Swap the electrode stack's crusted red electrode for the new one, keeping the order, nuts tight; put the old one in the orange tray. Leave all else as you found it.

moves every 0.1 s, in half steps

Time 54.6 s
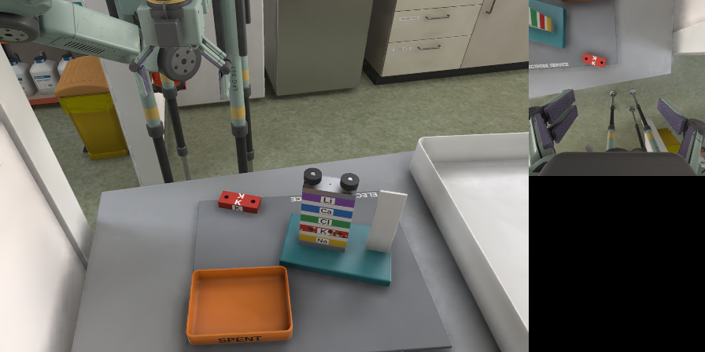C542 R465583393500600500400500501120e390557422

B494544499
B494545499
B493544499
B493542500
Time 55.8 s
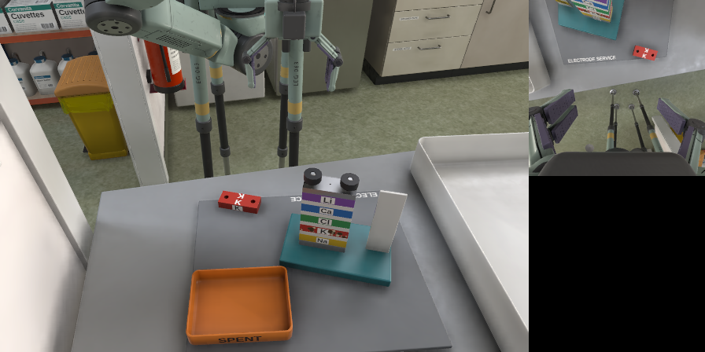C542 R510583399500600500400500501120e432557428

hold
hold
hold
hold
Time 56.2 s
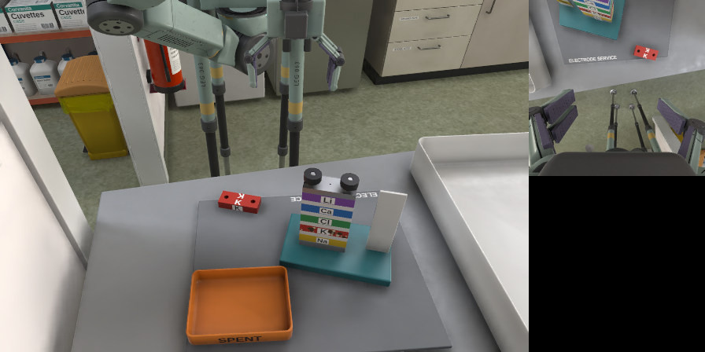C542 R510583399500600500400500501120e433557428

hold
hold
R496500485500514500460
R492502469500528500460
R484504448500536500460
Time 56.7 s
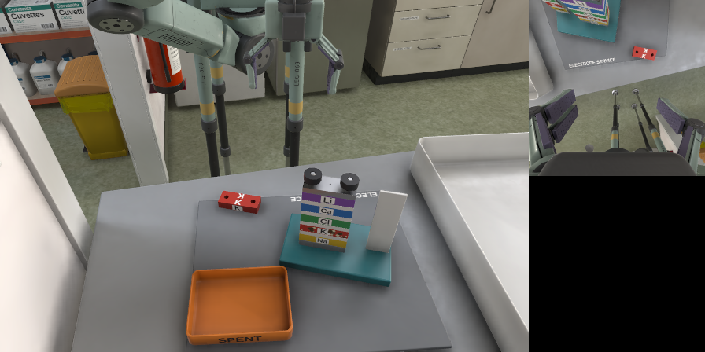C542 R510583396500600500401500511117e433556429

R478504431500536500460
R476504420500534500460
R476504416498534500460
R476504418498534500460e519492490
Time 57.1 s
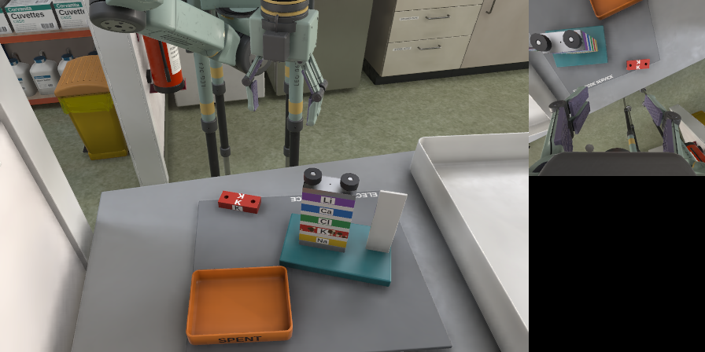C542 R505584380500600501406500535084e435556427

R477502423498534502460
R482502435498530502462
R487502456498522500500
R493502479498514500500
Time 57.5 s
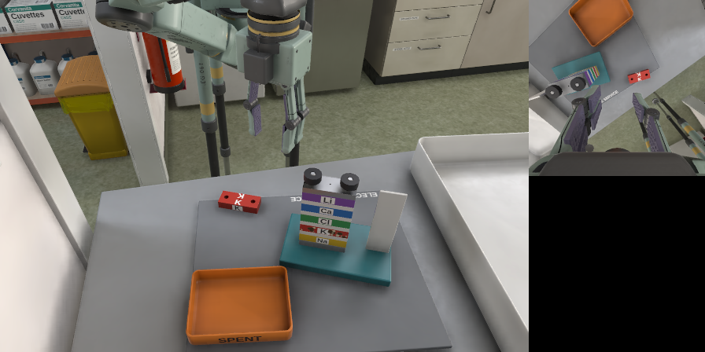C542 R501584367500600500416500554047e439555424

R497500494
hold
hold
R513502492500516500500e508512483
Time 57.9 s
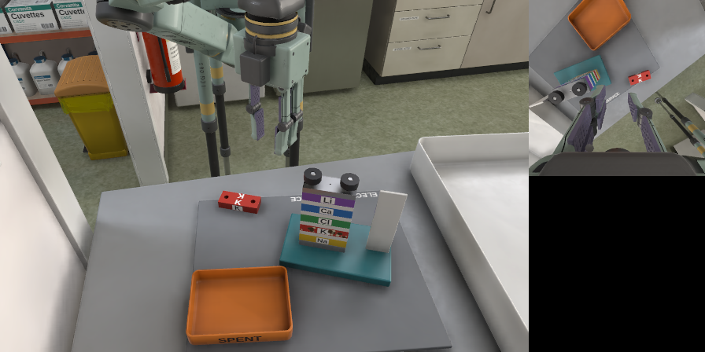C542 R501584366500600500417500556037e439555424

R527504481500532500500e522514470
R546506468500542500500
R557510461500542500500
R555512463500542500500
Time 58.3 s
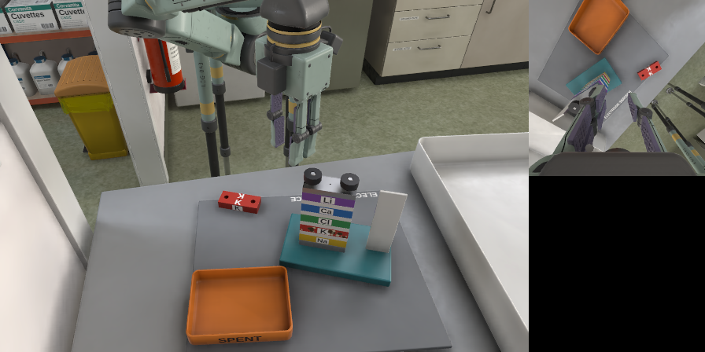C542 R509585361500600500435500576037e447555418

R544518467500540500500e542512471
R529524479498540500500e521524474
R518530488498540500500e504522484
R507530495498536500500
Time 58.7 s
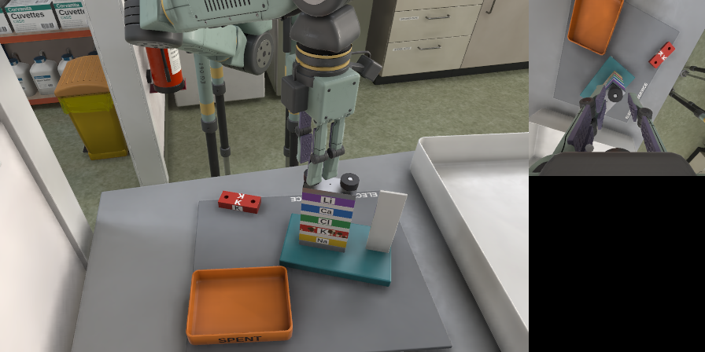C542 R516590356500600500459500591037e453559413

R502526498500528500500
R500518500500516500500
hold
hold
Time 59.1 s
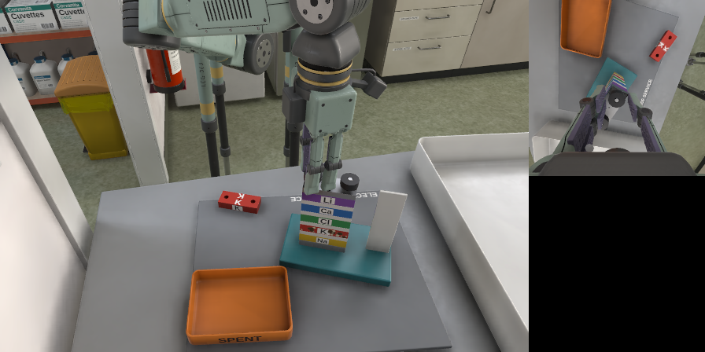C542 R516594355499600500471500596037e452559413

hold
R498500500500534498500
R498502500500568498500e496504500
R498502502500586500500
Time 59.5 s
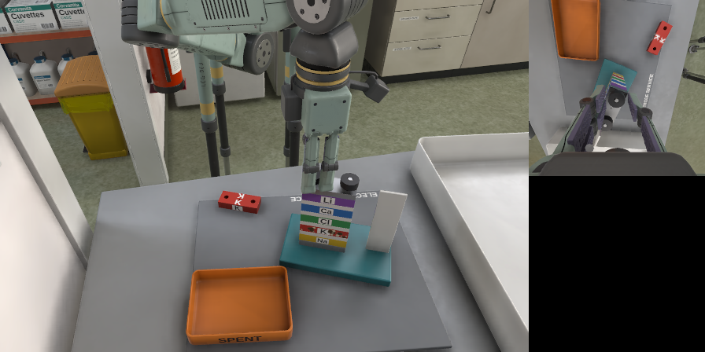C542 R516594356500600500494500600037e451559413

R500502500500582500500
R502498500500554500500
R500498500
hold
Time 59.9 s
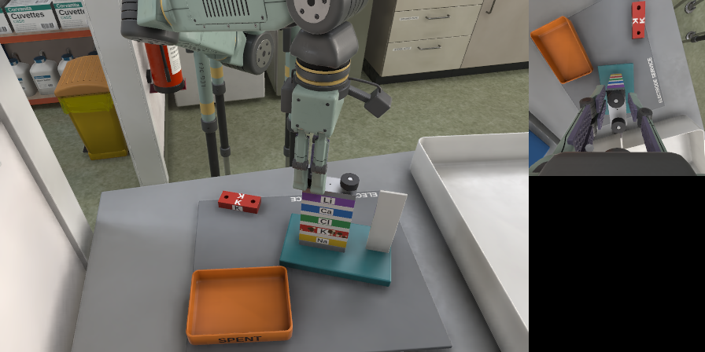C542 R516594356500600500532500595037e452557414

hold
R500500500500500500478
hold
hold
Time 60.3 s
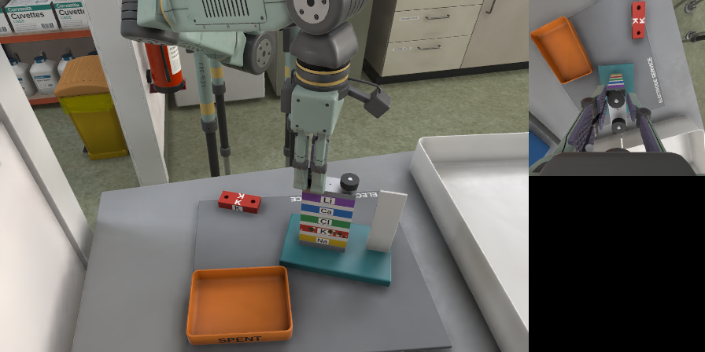C542 R516594356500600500533500595030e452557414

hold
hold
hold
hold
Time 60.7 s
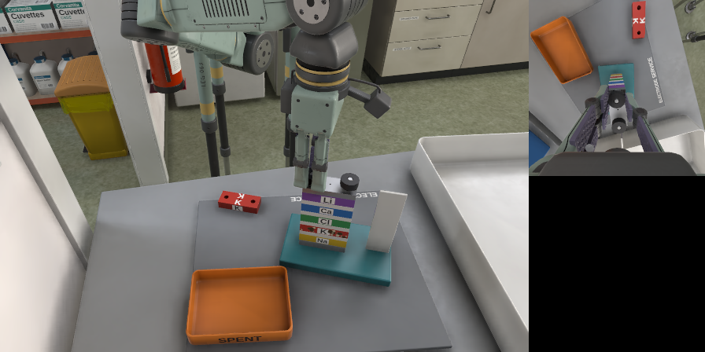C542 R516594355500600500532500595025e452557414

hold
hold
hold
R500500502500458500500
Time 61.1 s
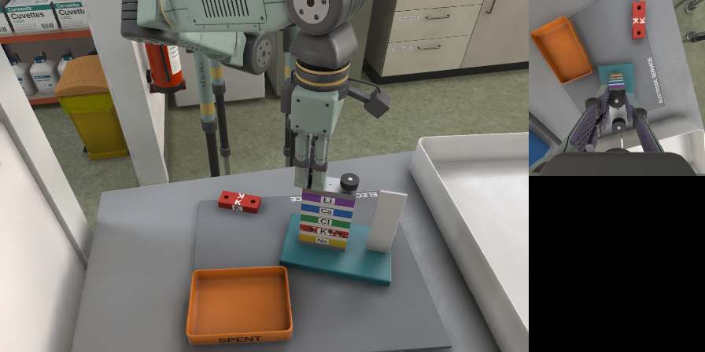C542 R516594355500600500531500595025e452557414

R500500502500416500500
R500500502500394500500
R500500502500392500500
R500500500500392500500
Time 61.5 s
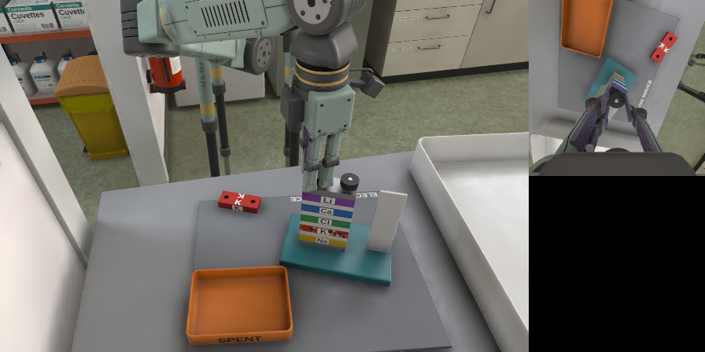C542 R516594355500600500460500592025e451562411

R500500500500392500500
R500500500500394500500
R500500502500394500500
R500500502500394500500
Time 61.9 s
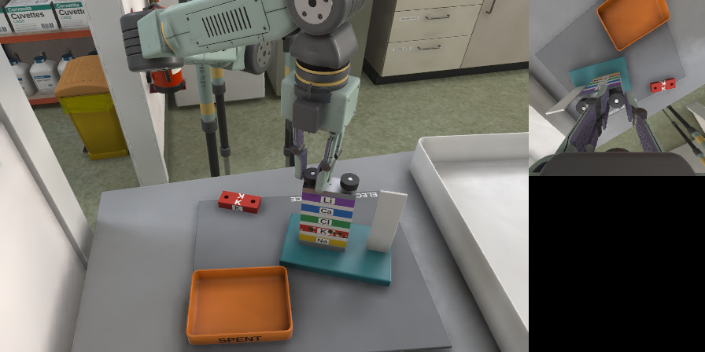C542 R516594355500600500408500539025e451567409

R500500500500394500500e500502498
R500500500500396500500
R500500500500394500500
R500500500500392500500
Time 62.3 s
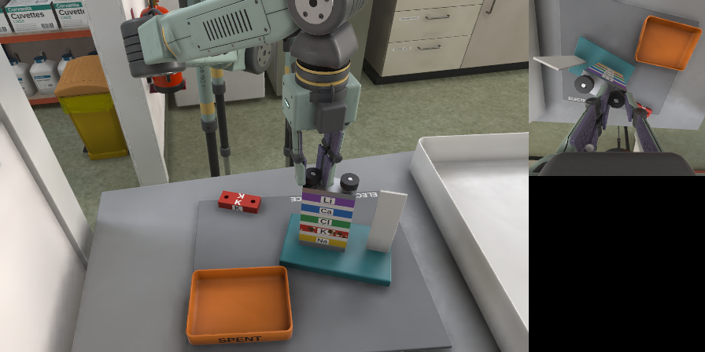C542 R516594355500600500406500466025e452569408

R502500502500398500500
R500500502500436500500
R500500502500474500500
hold
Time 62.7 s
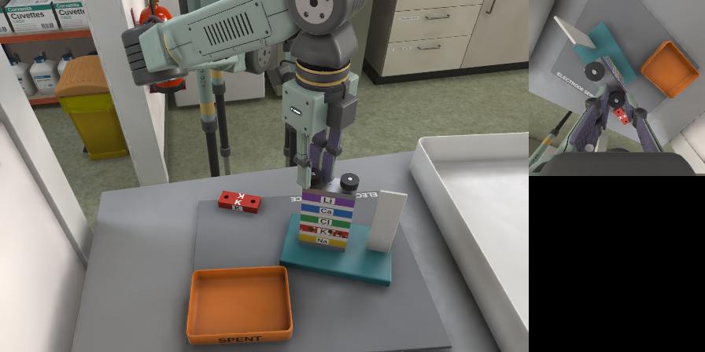C542 R516594355500600500426500433025e452572406

hold
R500500502500502500510
R500500502500510500509
R500500502500548500500
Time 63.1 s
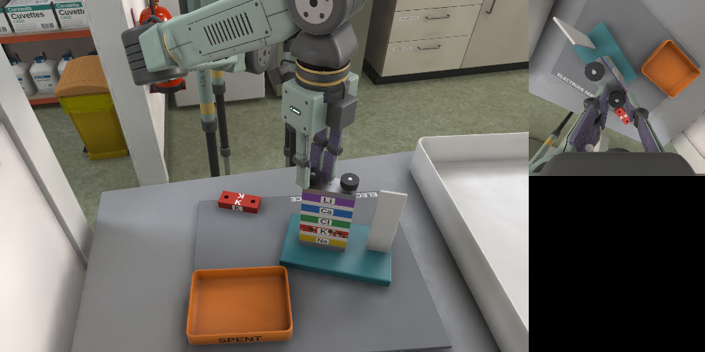C542 R516594356500600500422500437032e452572406

R500500500500590500500e497478512
R500500500500612500500
R500500500500616500500
R500500500500616500500
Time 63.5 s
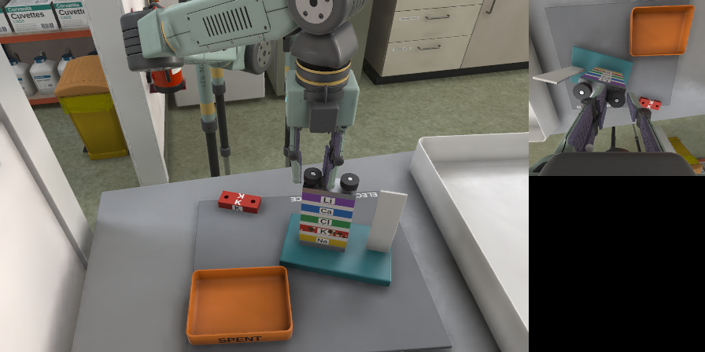C542 R516594356500600500400500509034e452567409

R500500500500618500500
R500500500500618500500
R500498500500616498500
R500500500500616498500
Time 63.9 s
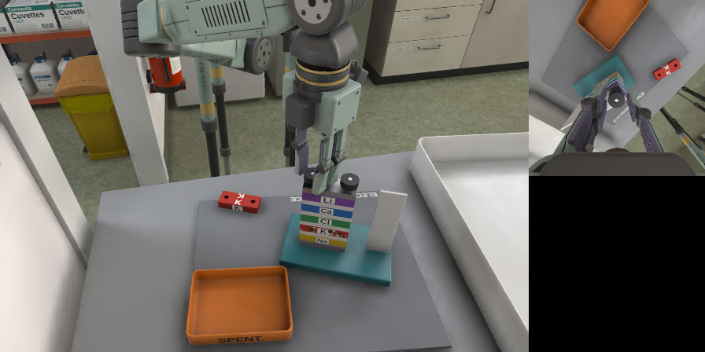C542 R516594356500600500441500580034e451562411

R500500500500616500500
R500500500500616500500e501488506
R500498500500618500500
R500500500500618500500e498502500
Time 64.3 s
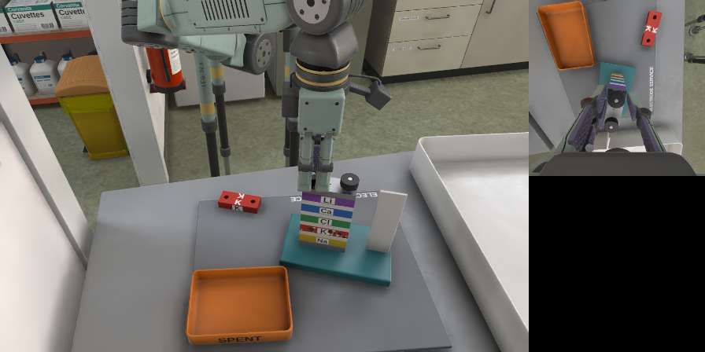C542 R516594356500600500519500598034e451559413

R500500500500618500500
R502502500500616500500e499508496
R500500500500616500500
R500500500500614500500e500504498
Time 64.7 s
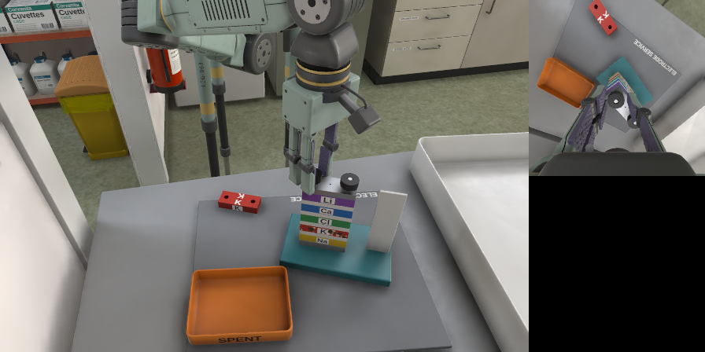C542 R516594356500600500579500561034e451559413

R500498500500616500500e500502500
R500500500500618500500e500508496
R500500498500616500500e500502498
R500500500500616500500e500496502
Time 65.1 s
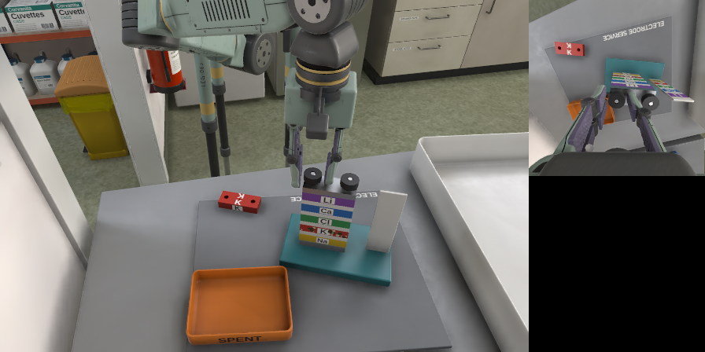C542 R516594355500600500596500474034e451560413

R500500500500618500500e500498500
R500500500500616500500
R500500500500614500500e500502498
R500500500500616500500
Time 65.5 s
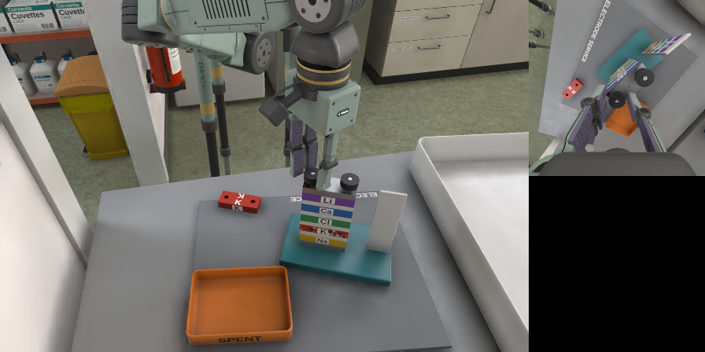C542 R516594355500600500555500416034e452558413

R500502500500616498500e500502498
R498500500500618500500e500500500
R498500500500610500500
R500500500500570500500
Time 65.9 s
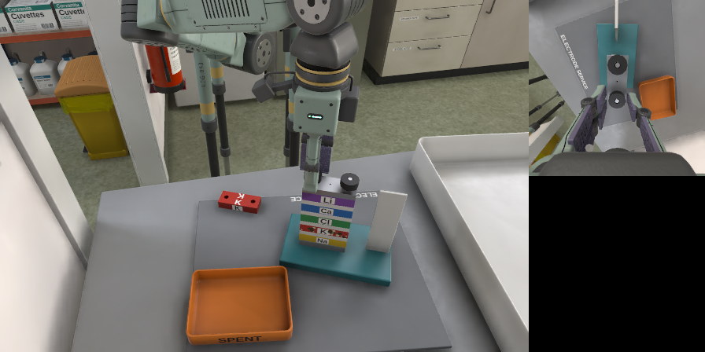C542 R516594355500600500470500405034e452558414

R500500500500528500480
hold
R500500500500490500500
R500500500500450500500
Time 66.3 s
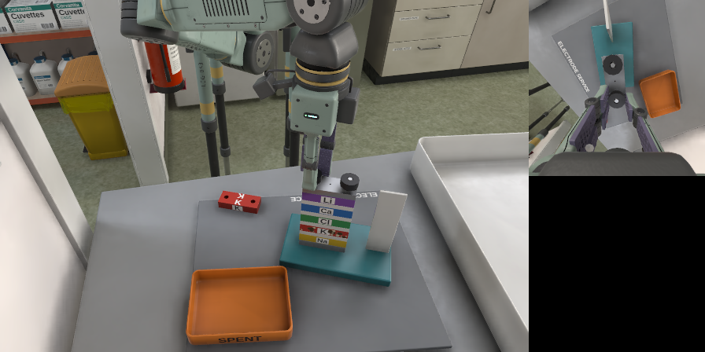C542 R516594355500600500470500405026e452557414

R502500500500408500500
R502498500500386500500
R502498502500382500500
R502500502500380500500e500532482
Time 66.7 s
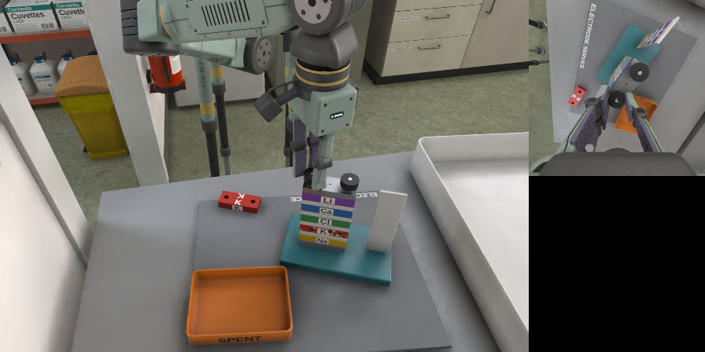C542 R516594355500600500547500412025e451562412

R502500502500384500500
R502500502500384500500
R502500502500382500500
R500500502500382500500
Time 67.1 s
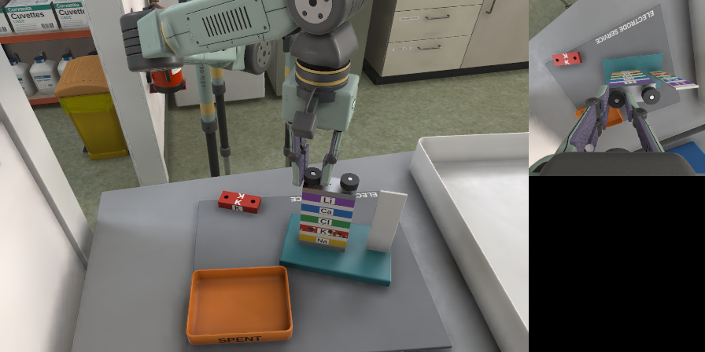C542 R516594355500600500597500475025e451567409

R500500502500380500500e500504498
R500498502500382500500
R502498502500384500500e500496502
R500498502500380500500e500496502
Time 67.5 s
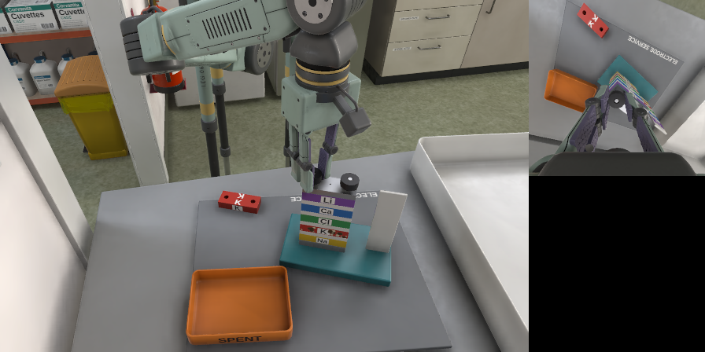C542 R516594355500600500589500546025e452568408

R500498502500380500500
R500498502500380500500e500502498
R500498502500382500500e500496502
R500500502500382500500
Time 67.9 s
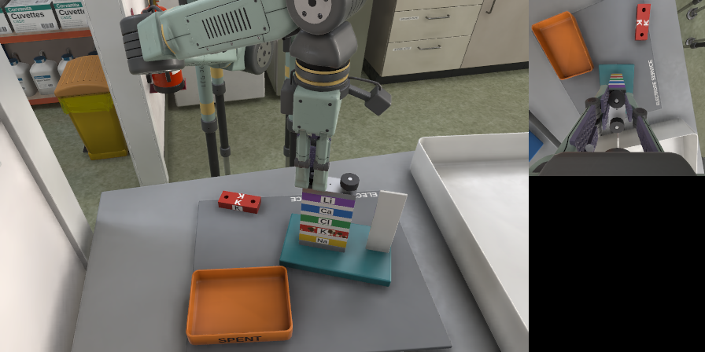C542 R516594355500600500515500599025e451568408

R500500502500382500500e500496502
R500500502498382500500
R500500502498382500500
R500498500500380500500e500498502
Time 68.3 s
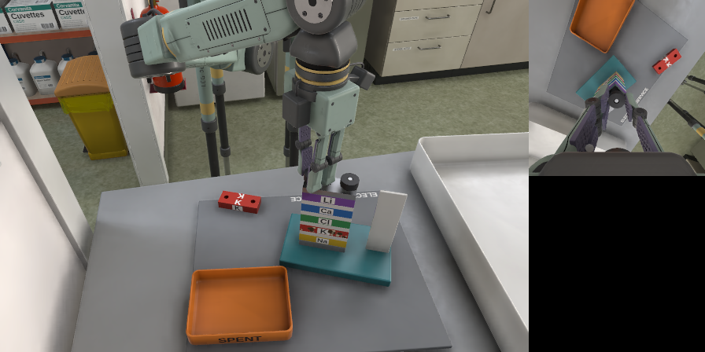C542 R516594355500600500436500577025e452569408

R500498500500382500500
R500498500500384500500e500498502
R500498500500382500500e500494504
R500498500500382500500
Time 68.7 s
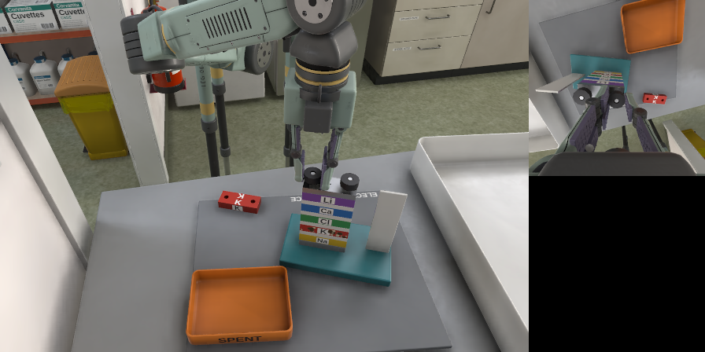C542 R516594355500600500400500505025e452568408

R500498500500382500500
R500498500500382500500
R502498500500390500500
R500498500500426500500
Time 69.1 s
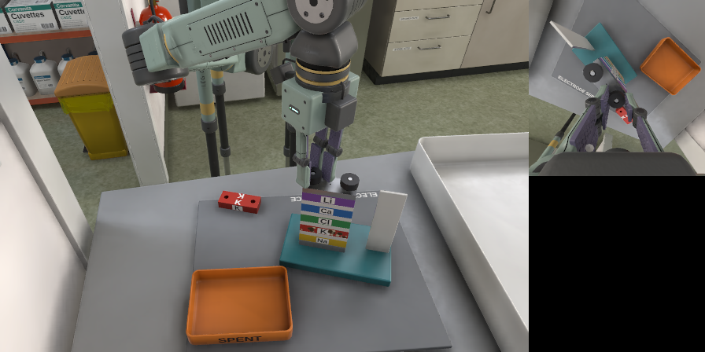C542 R516594355500600500426500432025e452572406

hold
hold
R500500502500500500500
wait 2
R500500500500500500510
R500500500500510500509
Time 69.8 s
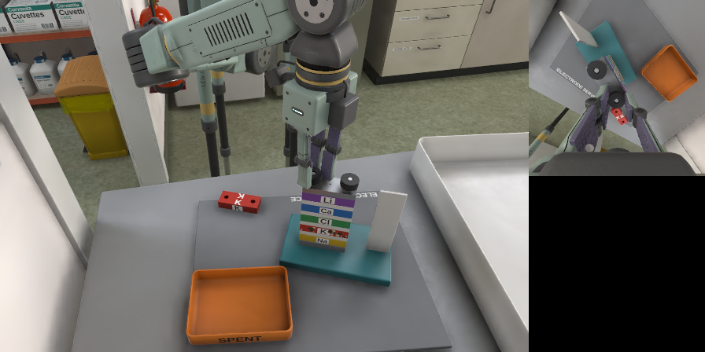C542 R516594355500600500430500429025e453572406

R500500502500548500500
R500500502500590500500
R500498500500612500500
R500498500500618500500
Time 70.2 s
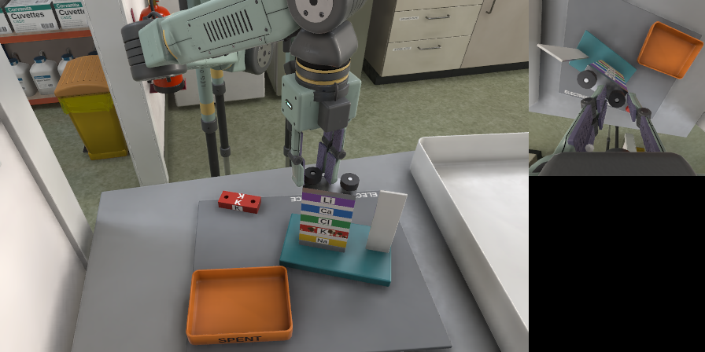C542 R516593356500600500404500472034e452570407

R500500500500620500500
R500500500500618500500e494472517
R500500500500618500500
R500500500500618500500
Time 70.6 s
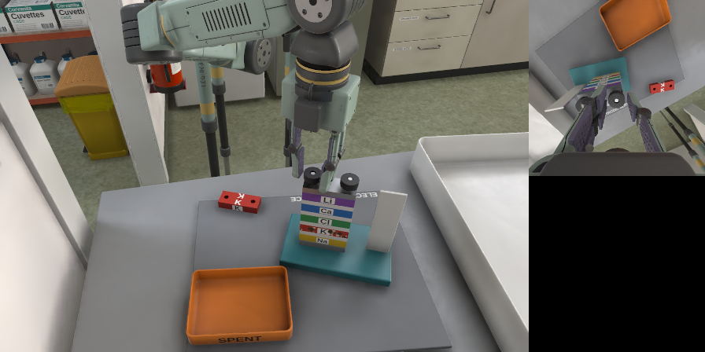C542 R516593356500600500416500554034e451564410

R500500500500616500500
R500500500500618500500
R502500500498620500500e499482512
R502500500498618500500e497492508
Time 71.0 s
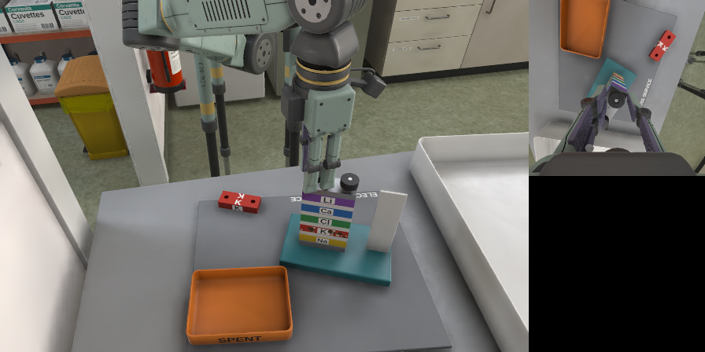C542 R516594356500600500483500598034e452559413

R500500500500618498500e500494504
R500500500500618498500e500502498
R500500500500618500500e500502500
R500500500500618500500e500504496
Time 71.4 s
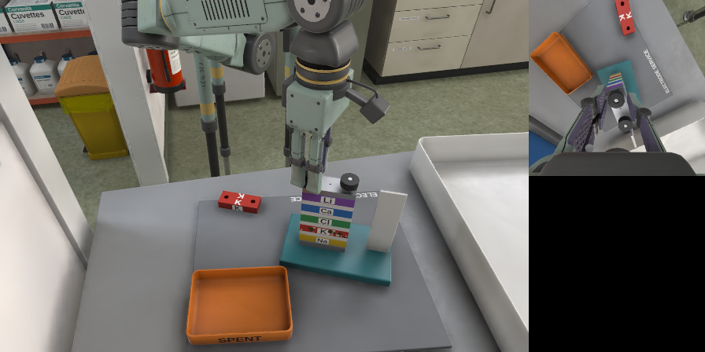C542 R516594356500600500562500579034e451559413

R500500500500618500500
R500500500500616500500e500502498
R500500500500618500500
R500500498500616500500e500508496
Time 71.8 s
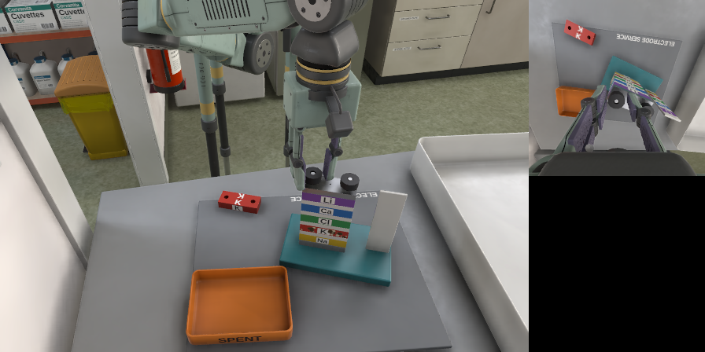C542 R516594356500600500600500508034e452559413

R500498500500620500500
R500500500500620500500e498504498
R500500500500618500500e498500500
R500502500500616500500e498506498
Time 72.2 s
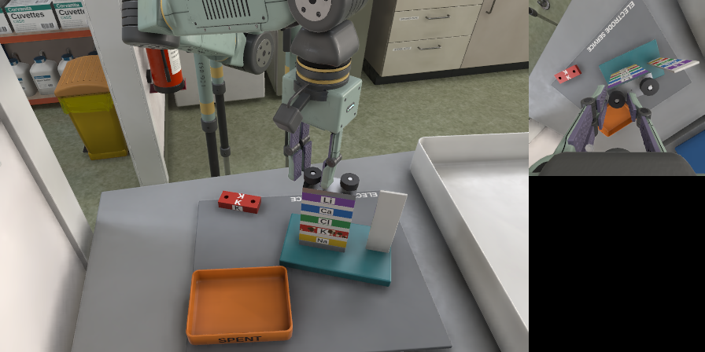C542 R516593355500600500572500431034e452559413

R500500500500618500500e500502500
R500500500500620500500
R500498500500616498500
R498500500500612500500
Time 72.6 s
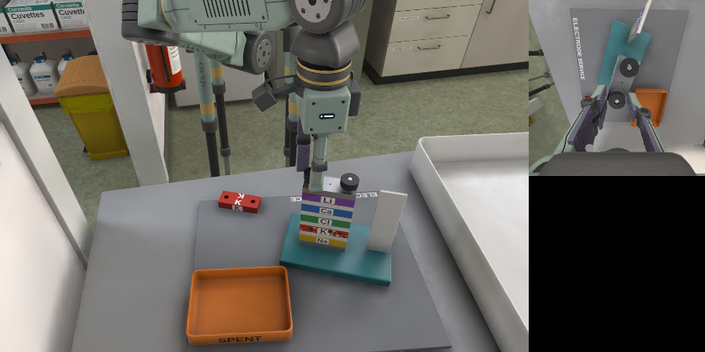C542 R516594355500600500496500400034e452557415

R500500500500570500500
R500500500500530500480
R500500500500504500500
R500500500500490500500
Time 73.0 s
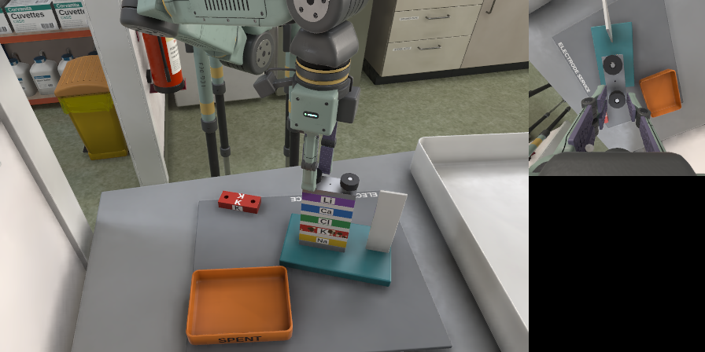C542 R516594355500600500465500406033e452554416

R500500500500452500500
R502500500500410500500
R502500500500386500500
R502500500500380500500e497536479
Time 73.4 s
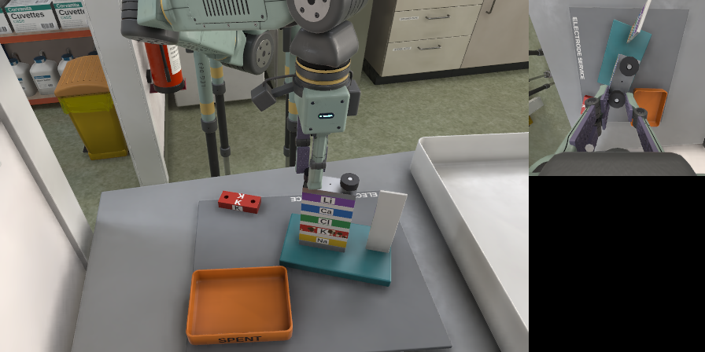C542 R516593355500600500518500402025e452558414

R502500500500382500500
R502500500500382500500
R502500502500384500500
R502500502500382500500
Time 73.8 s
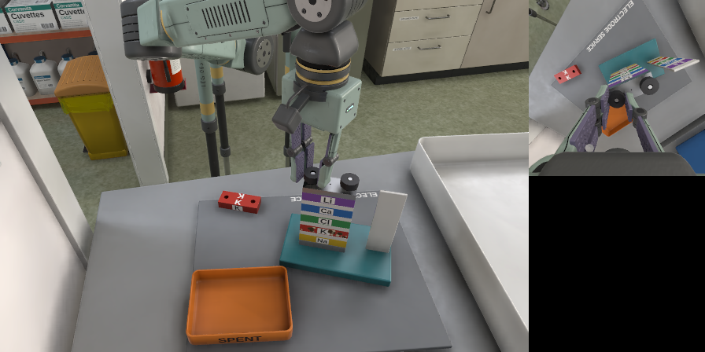C542 R516593355500600499584500446025e451564410

R502500502500380500500
R502500502500382500500
R502500502500380500500e501508494
R502500502500380500500
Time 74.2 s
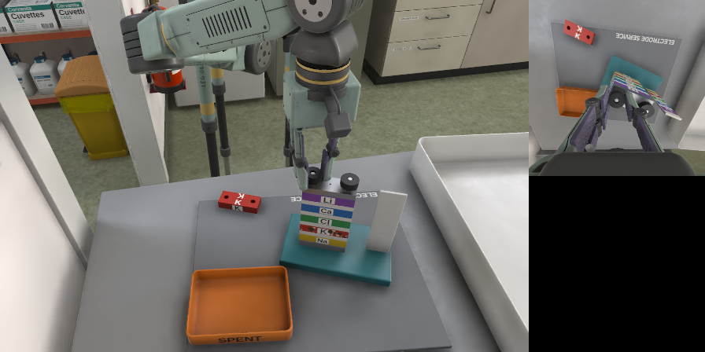C542 R516593355500600500599500516025e452568408

R500500502500380500500
R500500502500384500500e502496500
R500500502500382502500
R500500502500382502500e502498500
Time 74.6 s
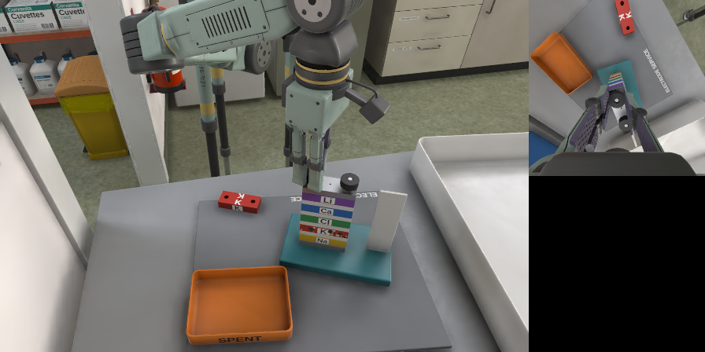C542 R516593355501600500544500590025e452568408

R500500502500382500500e500494504
R500500502500382500500
R500500502500382500500e500506498
R500500502500382500500e498498502
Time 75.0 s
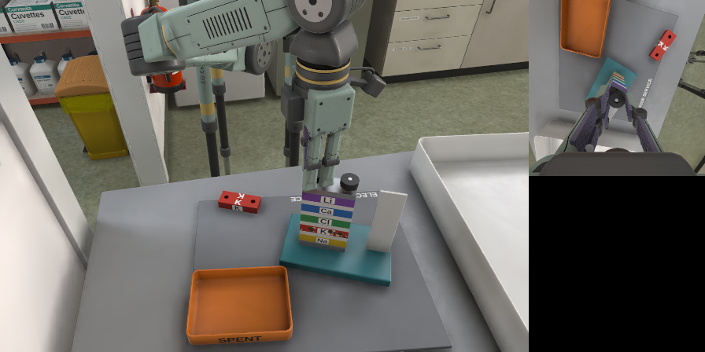C542 R516593355500600500462500593025e452569408

R500500502498384500500
R500500500498380500500e498498502
R500500500500384500500e500496502
R500500500500380500500
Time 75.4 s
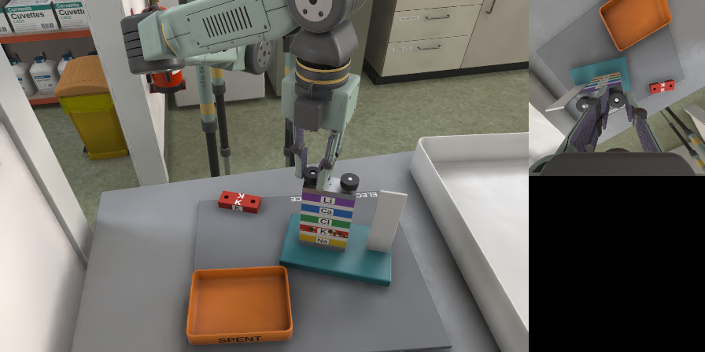C542 R516593355500600500407500535025e452568408

R500500500500380500500e500494502
R500500500500380500500
R500500500500382500500
R500500500500388500500
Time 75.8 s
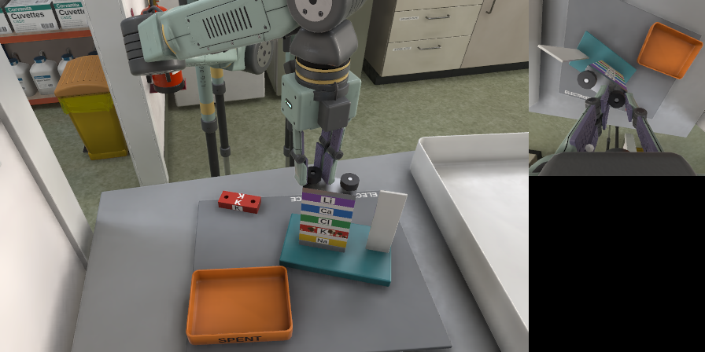C542 R516593355500600500407500463025e452569408

R500500500500430500500
R500500500500472500500
hold
hold
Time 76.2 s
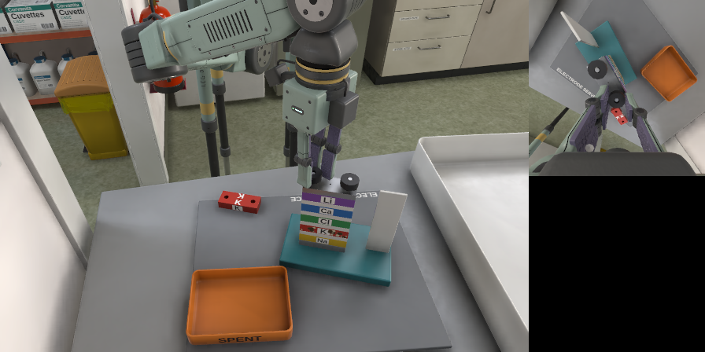C542 R516593355500600500430500428025e452571407

R500500500500500500510
R500500500500510500509
R500500500500548500500
R500500500500590500500
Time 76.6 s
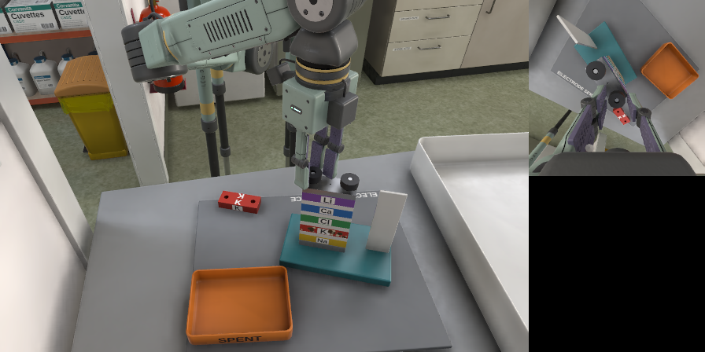C542 R516593355500600500422500437034e452570407

R500500500500614500500e496472516
R500498502500618500500
R500498502500618500500
R500500500500620500500
